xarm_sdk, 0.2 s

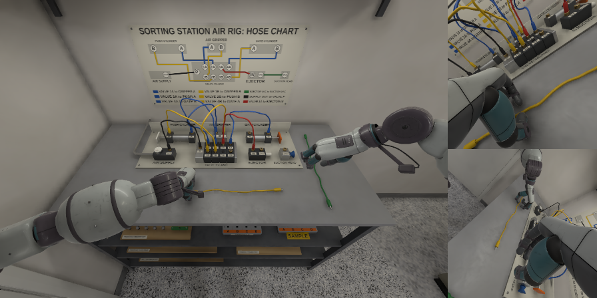R 521 -329 193, 36 -6 -93, 8 100 -3, 25, tips 21 35 153, 34 80 154, 9 81 154. L 533 141 -1, 5 -1 -100, -100 3 -5, 9, tips 24 -37 133, 26 -79 135, 9 -54 93. Base. Head 0 45. Camera 117 0 666, 71 0 -71, 0 -100 0
right.set_servo_cartesian([521.5, -329.4, 192.9, -178.2, 21.1, 176.0])
right.set_gripper_position(176)
right.move_thumb(21.4, 35.5, 153.0)
right.move_index(34.1, 80.5, 154.2)
right.move_middle(9.4, 80.7, 154.3)
left.set_servo_cartesian([532.6, 141.3, -1.3, -177.0, -0.5, -92.0])
left.set_gripper_position(63)
left.move_thumb(24.2, -37.3, 132.7)
left.move_index(26.1, -78.7, 135.2)
left.move_middle(8.7, -54.4, 93.0)
base.move(0.0, 0.0, 0.0)
head.move(-0.1, 45.0)

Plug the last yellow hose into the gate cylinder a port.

right.set_servo_cartesian([522.0, -329.3, 193.0, -178.2, 21.1, 176.0])
right.set_gripper_position(284)
right.move_thumb(21.4, 26.5, 153.0)
right.move_index(34.1, 89.5, 154.2)
right.move_middle(9.4, 89.7, 154.3)
left.set_servo_cartesian([533.0, 142.1, -3.8, -177.0, -0.4, -92.0])
left.set_gripper_position(19)
left.move_thumb(24.2, -41.3, 132.6)
left.move_index(27.1, -73.8, 135.1)
left.move_middle(8.7, -54.2, 93.4)
base.move(0.1, 0.0, 0.0)
